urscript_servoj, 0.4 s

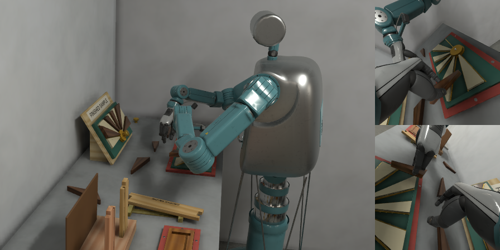R joints 54 18 -51 88 64 -73 -26, 496 -13 835, -4 1 -100, 26 97 0, 21, tips 15 22 124, 15 72 125, 7 44 74. L joints 44 43 -55 124 56 -66 -5, 393 92 838, 2 1 -100, -37 93 0, 10, tips 15 -29 124, 15 -65 125, 6 -44 63. Torso joints 272. Base. Camera -125 1620 1529, 29 -90 -34, -94 -33 7
servoj([0.9491, 0.3175, -0.8939, 1.5427, 1.1143, -1.2659, -0.4459]) # right
rq_move(199) # right
set_thumb([0.015, 0.022, 0.124]) # right
set_index([0.015, 0.072, 0.125]) # right
set_middle([0.007, 0.044, 0.074]) # right
servoj([0.7642, 0.7549, -0.9554, 2.1670, 0.9771, -1.1558, -0.0860]) # left
rq_move(228) # left
set_thumb([0.015, -0.029, 0.124]) # left
set_index([0.015, -0.065, 0.125]) # left
set_middle([0.006, -0.044, 0.063]) # left
set_torso([0.272])
set_base([0.000, 0.000, 0.0000])

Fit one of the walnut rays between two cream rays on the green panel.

servoj([0.9191, 0.3314, -0.8337, 1.5328, 1.0186, -1.2266, -0.1939]) # right
set_index([0.015, 0.071, 0.125]) # right
set_middle([0.007, 0.044, 0.075]) # right
servoj([0.7507, 0.4922, -1.0135, 2.1050, 0.5893, -1.3142, 0.2972]) # left
rq_move(255) # left
set_thumb([0.016, -0.040, 0.121]) # left
set_index([0.016, -0.055, 0.122]) # left
set_middle([0.006, -0.045, 0.062]) # left
set_base([0.000, 0.000, 0.0001])
